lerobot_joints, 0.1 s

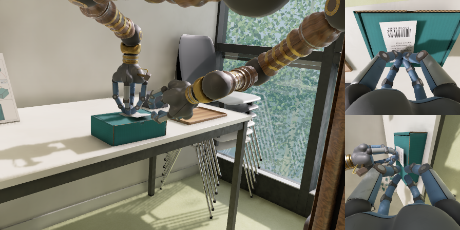R joints 33 63 -117 136 -10 -112 -36, 581 -41 872, 90 -7 -44, -25 73 -64, 20, tips 0 -20 179, 20 0 179, 0 20 179, -19 0 179. L joints 9 93 -109 73 98 -73 12, 756 -57 833, 0 0 -100, -65 76 0, 7, tips 0 14 179, 14 0 179, 0 -13 178, -13 0 178. Torso joints 248. Base. Camera -200 715 1128, 66 -71 -24, -72 -69 6
{"right_j1.pos": 32.9, "right_j2.pos": 63.2, "right_j3.pos": -117.3, "right_j4.pos": 135.8, "right_j5.pos": -10.4, "right_j6.pos": -112.0, "right_j7.pos": -36.5, "right_grip.pos": 10, "right_thumb_x.pos": 0.0, "right_thumb_y.pos": -19.6, "right_thumb_z.pos": 178.8, "right_index_x.pos": 20.2, "right_index_y.pos": -0.1, "right_index_z.pos": 178.6, "right_middle_x.pos": -0.1, "right_middle_y.pos": 20.1, "right_middle_z.pos": 178.7, "right_ring_x.pos": -19.1, "right_ring_y.pos": -0.5, "right_ring_z.pos": 178.7, "left_j1.pos": 9.2, "left_j2.pos": 92.7, "left_j3.pos": -108.9, "left_j4.pos": 72.5, "left_j5.pos": 98.4, "left_j6.pos": -72.5, "left_j7.pos": 12.2, "left_grip.pos": 3, "left_thumb_x.pos": 0.0, "left_thumb_y.pos": 13.5, "left_thumb_z.pos": 178.7, "left_index_x.pos": 13.6, "left_index_y.pos": -0.2, "left_index_z.pos": 178.7, "left_middle_x.pos": 0.1, "left_middle_y.pos": -12.8, "left_middle_z.pos": 178.3, "left_ring_x.pos": -12.8, "left_ring_y.pos": -0.4, "left_ring_z.pos": 178.2, "t1.pos": 247.7, "forward.pos": 0.0, "left.pos": 0.0, "turn_left.pos": 0.0}

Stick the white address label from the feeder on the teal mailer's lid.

{"right_j1.pos": 32.9, "right_j2.pos": 63.2, "right_j3.pos": -117.1, "right_j4.pos": 135.8, "right_j5.pos": -10.2, "right_j6.pos": -111.9, "right_j7.pos": -36.6, "right_grip.pos": 10, "right_thumb_x.pos": 0.0, "right_thumb_y.pos": -19.3, "right_thumb_z.pos": 178.8, "right_index_x.pos": 19.9, "right_index_y.pos": 0.0, "right_index_z.pos": 178.4, "right_middle_x.pos": -0.5, "right_middle_y.pos": 20.5, "right_middle_z.pos": 178.2, "right_ring_x.pos": -19.1, "right_ring_y.pos": -0.5, "right_ring_z.pos": 178.8, "left_j1.pos": 9.0, "left_j2.pos": 92.1, "left_j3.pos": -109.3, "left_j4.pos": 72.0, "left_j5.pos": 98.1, "left_j6.pos": -72.3, "left_j7.pos": 11.9, "left_grip.pos": 8, "left_thumb_x.pos": 0.0, "left_thumb_y.pos": 15.3, "left_thumb_z.pos": 179.7, "left_index_x.pos": 14.7, "left_index_y.pos": -0.7, "left_index_z.pos": 179.5, "left_middle_x.pos": -1.9, "left_middle_y.pos": -19.6, "left_middle_z.pos": 182.2, "left_ring_x.pos": -19.7, "left_ring_y.pos": -1.1, "left_ring_z.pos": 182.2, "t1.pos": 247.0, "forward.pos": 0.0, "left.pos": 0.0, "turn_left.pos": 0.0}
